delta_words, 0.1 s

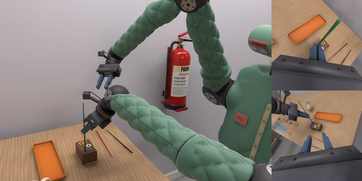R -146 328 998, -26 62 -74, -89 14 43, 35. L -180 429 762, -61 76 25, 38 0 92, 4. Camera 579, 1 32 95, 100 -3 0

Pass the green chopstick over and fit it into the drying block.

R right 0 L right 1 down 5 close 3
